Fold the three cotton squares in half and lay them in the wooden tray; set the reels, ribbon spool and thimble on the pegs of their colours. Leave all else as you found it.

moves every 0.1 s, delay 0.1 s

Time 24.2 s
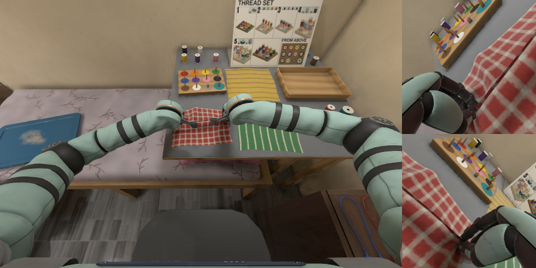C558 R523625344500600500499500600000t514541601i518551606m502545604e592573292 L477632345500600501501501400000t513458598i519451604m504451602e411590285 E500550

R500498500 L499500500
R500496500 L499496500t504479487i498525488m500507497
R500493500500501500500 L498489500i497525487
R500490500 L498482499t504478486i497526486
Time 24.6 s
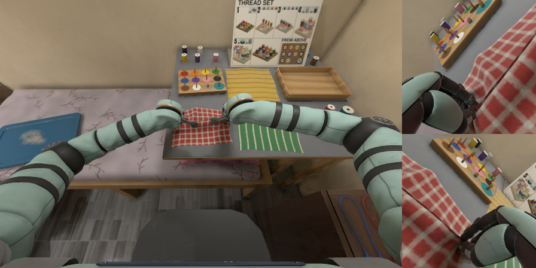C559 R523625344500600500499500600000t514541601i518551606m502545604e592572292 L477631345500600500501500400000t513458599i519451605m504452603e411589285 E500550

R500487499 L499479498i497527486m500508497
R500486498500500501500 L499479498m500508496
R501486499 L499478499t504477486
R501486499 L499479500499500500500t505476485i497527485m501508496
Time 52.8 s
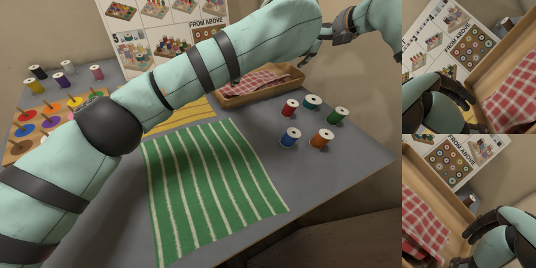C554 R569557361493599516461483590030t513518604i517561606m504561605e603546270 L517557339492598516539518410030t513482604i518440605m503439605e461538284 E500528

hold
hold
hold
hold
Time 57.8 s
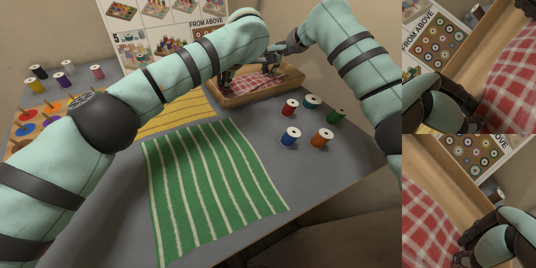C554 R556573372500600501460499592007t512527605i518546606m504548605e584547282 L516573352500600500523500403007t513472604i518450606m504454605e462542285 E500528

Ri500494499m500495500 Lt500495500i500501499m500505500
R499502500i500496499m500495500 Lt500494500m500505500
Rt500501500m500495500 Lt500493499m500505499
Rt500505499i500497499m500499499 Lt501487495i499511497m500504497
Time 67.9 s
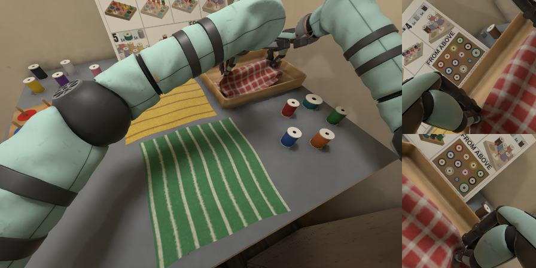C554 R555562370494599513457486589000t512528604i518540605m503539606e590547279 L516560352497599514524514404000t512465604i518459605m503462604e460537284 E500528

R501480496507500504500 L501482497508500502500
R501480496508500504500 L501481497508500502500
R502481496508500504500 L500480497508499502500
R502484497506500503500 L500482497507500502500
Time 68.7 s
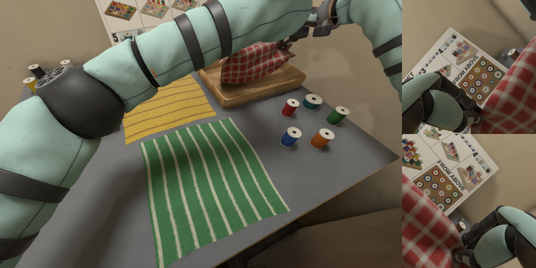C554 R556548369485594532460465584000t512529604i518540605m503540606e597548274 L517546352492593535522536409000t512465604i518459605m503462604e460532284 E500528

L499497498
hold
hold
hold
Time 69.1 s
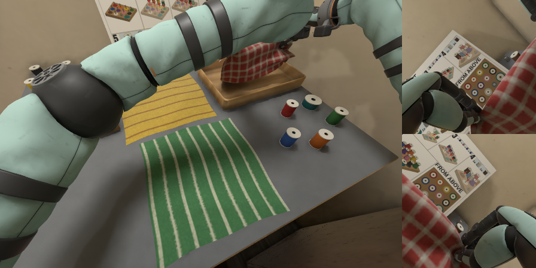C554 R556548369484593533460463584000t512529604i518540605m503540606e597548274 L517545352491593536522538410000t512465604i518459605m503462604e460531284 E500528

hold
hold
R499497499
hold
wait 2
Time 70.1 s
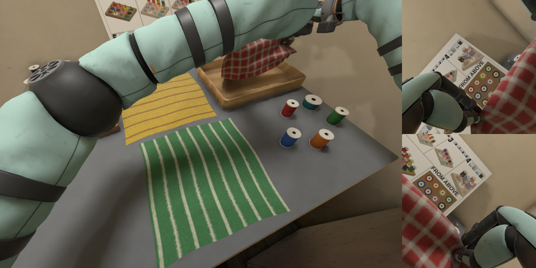C554 R556544370482591537461459582000t512529604i518540605m503540606e598548274 L518542352490591540522541412000t512465604i518459605m503462604e460530284 E500528

R499476500508500503500 L499477500508500502500
R500477500508500503500 L499477500508500502500
R500476500507500503500 L500477500508500502500
R500476500507500504500 L500478500508500502500
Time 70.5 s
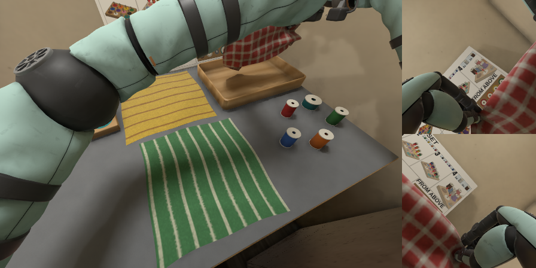C554 R557533371477585548463447576000t512529604i518540605m503540606e598546274 L518531353487585551520553418000t512465604i518459605m503462604e461526283 E500528

R500479500507500503500 L499480500507500502500
R500482500506500502500 L499483500506500501500
R499486500505500502500 L499486499504500501500
R499490499503500502500 L499490499503500501500
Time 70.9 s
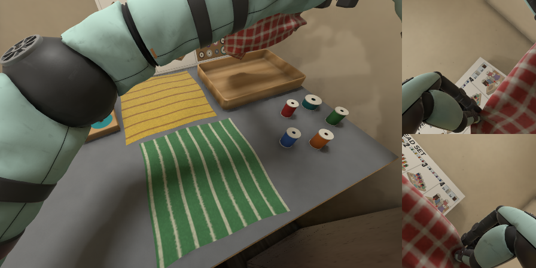C554 R557526372474580554465440572000t512529604i518540605m503540606e598545274 L518524354486580558519560422000t512465604i518459605m503462604e461523282 E500528

R499494499 L499494499
R499496499501500500500
L498499498
hold
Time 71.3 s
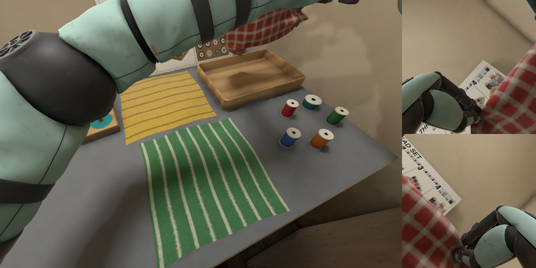C554 R557524372473578556466438571000t512529604i518540605m503540606e598545274 L518522354485579560519561423000t512465604i518459605m503462604e462522282 E500528

hold
hold
R499502497498499501500 L500497497501501500500
R499506495497498502500 L501496496e500496499
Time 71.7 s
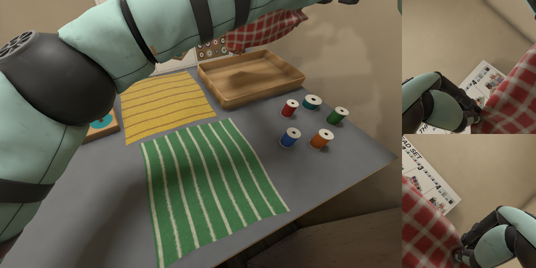C554 R557525371473579555466439571000t512529604i518540605m503540606e598545274 L518522354486579560518562424000t512465604i518459605m503462604e462522282 E500528

R498509493496497503500 L502495495502501500500
R498511493494496503500 L504494494
R499513493493496504500 L504494494502501500500
R499513492493496504500 L504494493502501500500
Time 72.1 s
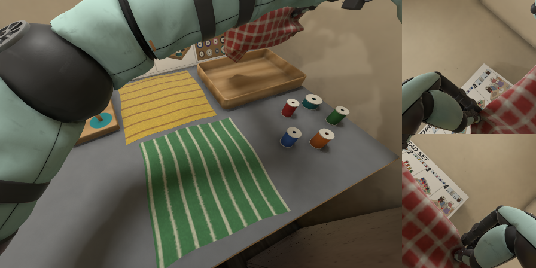C554 R556529369467581548465442574000t512529604i518540605m503540606e599547273 L520520353486577562517563425000t512465604i518459605m503462604e462521281 E500528

R498513492494496503500 L504494493502501500500
R498513492494496503500 L504494494502501500500
R498511493494496504500 L503494495502501501500
R499509494495497503500 L502495495502501501500
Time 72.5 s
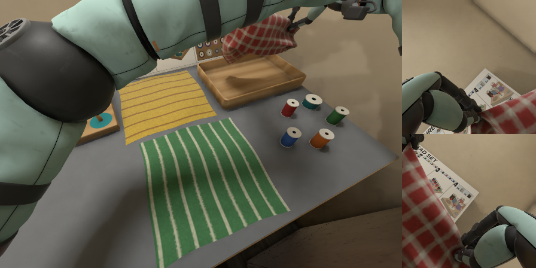C554 R556537366458583537464448577000t512529604i518540605m503540606e601550272 L522518351487575565516566426000t512465604i518459605m503462604e463520281 E500528

R499506495497498502500 L501496496
R498503496498498501500 L500496497
R498501498 L500497497
R499500498499500500500
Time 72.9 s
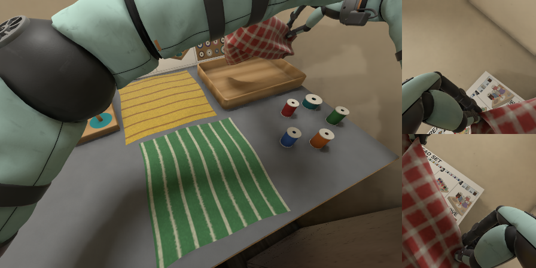C554 R555539364456584533462450578000t512529604i518540605m503540606e601551272 L523517350487575565515567427000t512465604i518459605m503462604e463519280 E500528

hold
R499498499
hold
hold
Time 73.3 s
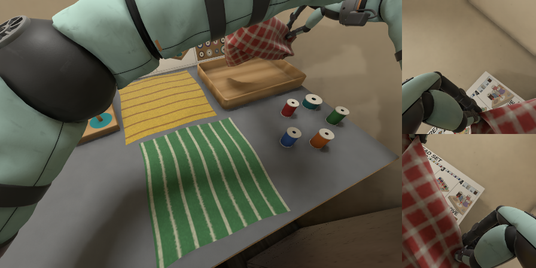C554 R556540364456584532463450578000t512529604i518540605m503540606e601551272 L523517350487575565515567427000t512465604i518459605m503462604e464519280 E500528

Rt504531484i497482489m501491493
Rt502509496i499503499m500509499
Rt500486500i500521501m500526500
Rt500479501i500528500m499527499
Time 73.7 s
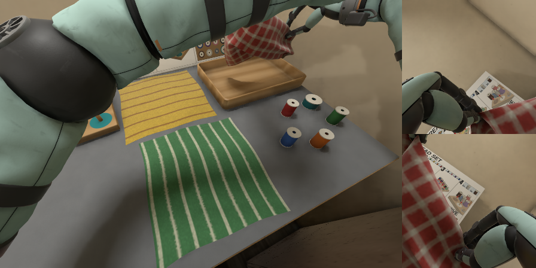C554 R556540364456584532463450578005t513530603i518546605m504550606e601551272 L523517350487575565515567427000t512465604i518459605m503462604e463519280 E500528

Rt500476502i500526500m500521499
Rt500488500i500513499m500509499
Rt500496500i500504500
hold
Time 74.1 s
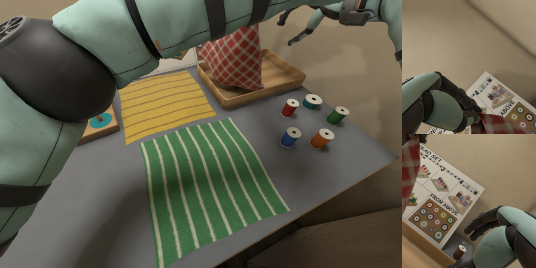C554 R556540364456584532463450578048t513509604i518570605m503570605e601551272 L523517350487575565515567427000t512465604i518459605m503462604e463519280 E500528

hold
hold
hold
R505496498499499500500t500498500i500502500m500502500
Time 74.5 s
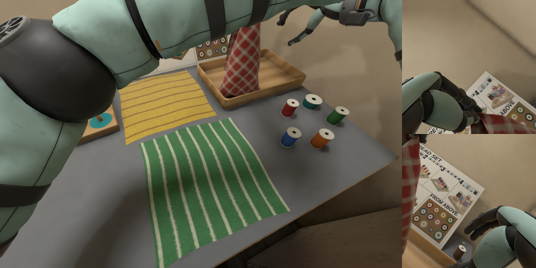C554 R556540364456584532463450578049t513509605i518570605m503570605e601551272 L523517350487575565515567427000t512465604i518459605m503462604e463519280 E500528

R513493498498498501500t500493500i500507500m500507500
R520491499496497501500t500490500i500511500m500511500
R523490499495496501500
R521490498495496501500t500495500i500504500
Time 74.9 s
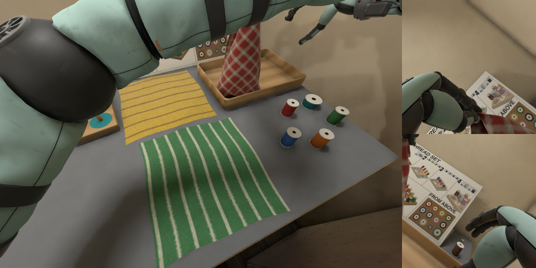C554 R564537364453585525460454579067t513500605i518580605m503580605e600547272 L523517350487575565515567427000t512465604i518459605m503462604e463519280 E500528

R518491498496496501500
R514493498497497501500
R509495498498499500500
R504496498
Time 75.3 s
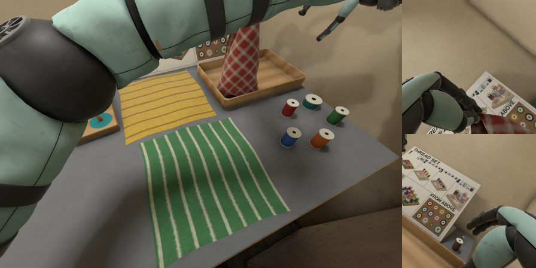C554 R570535364451585519457457579070t512498605i518581605m503581605e599543274 L523517350487575565515567427000t512465604i518459605m503462604e463519280 E500528

hold
R499498499500500500500
hold
hold
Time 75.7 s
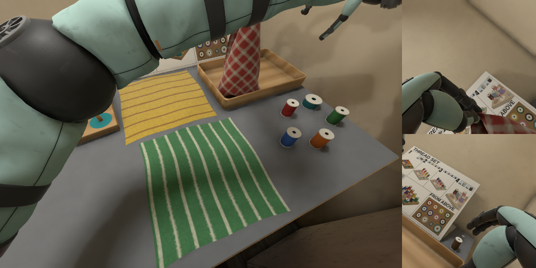C554 R571534364451585518457458580070t512498605i518581605m503581605e598541274 L523517350487575565515567427000t512465604i518459605m503462604e463519280 E500528

hold
hold
R499498495501499499500 L498490498501503500500
R499497491502499499500 L497481497502505500500
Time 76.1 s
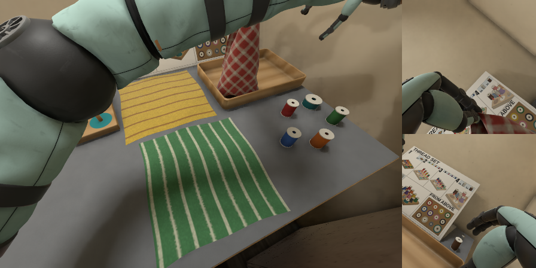C554 R571534363451585519456457579070t512498605i518581605m503581605e599542274 L523516350488574566514567427000t512465604i518459605m503462604e463519280 E500528

R498496488503498499500 L497474496503508499500
R498495486503497499500 L496469495503510499500
R499496485503497499500 L495467494503510500500
R498497485504497498500 L494469494503510500500e485486499
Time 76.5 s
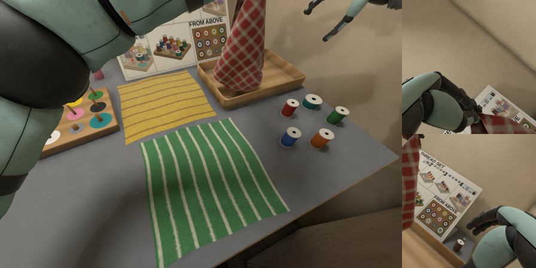C554 R571533358452585521453455576070t512498605i518581605m503581605e603545270 L523503348497571570504570429000t512465604i518459605m503462604e457514281 E500528

R498496484504497498500 L493472493503510500500
R497496484503497499500 L493474491503510500500
R496497484503497499500 L492479491503510500500
R497496484504497499500 L492483492503511500500
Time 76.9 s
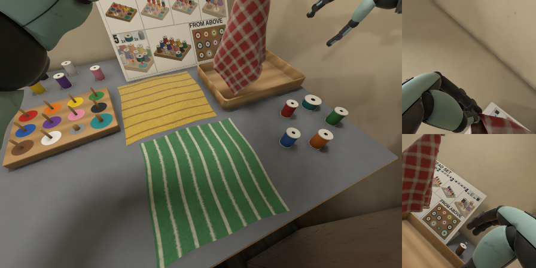C553 R570533353453585524449452572070t512498605i518581605m503581605e607547267 L521494346506569572495573432000t512465604i518459605m503462605e451510281 E500528

R497497484503496499500 L492488491502511500500
R496496484503495499500 L492492490502510500500
R496496483504493499500 L492494489501510499500
R496497483504492499500 L491496487501511499500
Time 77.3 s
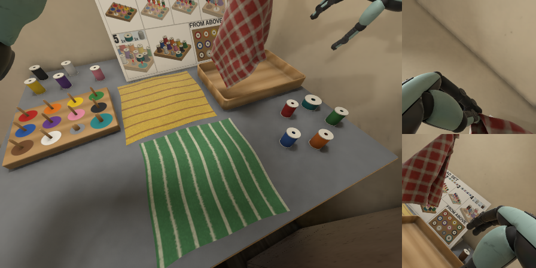C554 R569532346453584526444449565070t512498605i518581605m503581605e611550263 L518490343518566573484575436000t512465604i518459605m503462605e441510281 E500528

R495497483503491499500 L491496484501511500500
R494496482503491499500 L490497482500511500500
R494496481504491500500 L489496479500511499500e475503498
R494497481504491500500 L489497477500511499500
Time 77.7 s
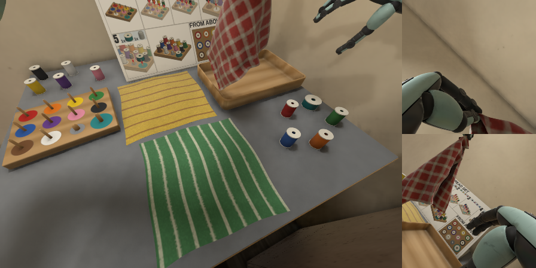C554 R567531338450583525435446553070t512498605i518581605m503581605e613552260 L514488334532565569473576441000t512465604i518460605m503462605e428511281 E500528

R494497482503492499500 L489497476500510500500i497524485
R493496481503492499500 L488497475500510500500
R492496480504491499500 L487498473500511500500
R493497481504491499500 L486498472500511500500t507464477
